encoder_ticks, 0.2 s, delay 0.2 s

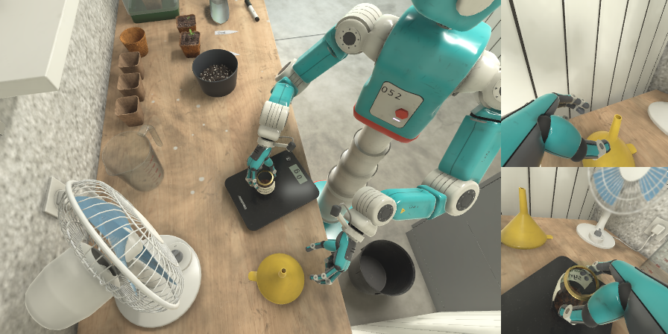R joints 10 34 -7 117 31 -69 53, 367 -166 80, 17 47 -87, 94 -35 0, 44, tips 11 5 83, 15 59 83, 4 59 83, -7 28 37, -14 28 34. L joints 42 14 -40 91 -4 -60 106, 485 34 145, 57 -59 -57, -74 -67 -5, 44, tips 10 -4 82, 16 -58 83, 4 -58 82, -7 -27 43, -14 -26 39. Torso joints 437. Camera 621 9 738, -35 -30 -89, -60 80 -3
2158,2437,1966,3379,2405,1266,2650,44,11,5,83,15,59,83,4,59,83,-7,28,37,-14,28,34,2528,2211,1597,3085,2006,1364,3259,44,10,-4,82,16,-58,83,4,-58,82,-7,-27,43,-14,-26,39,437

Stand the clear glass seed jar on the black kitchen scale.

2139,2426,1955,3343,2395,1316,2629,29,11,22,81,15,50,83,4,51,82,-7,29,36,-14,27,34,2531,2169,1603,3036,1941,1394,3352,44,10,-4,82,16,-58,83,4,-58,83,-7,-27,44,-14,-26,39,437
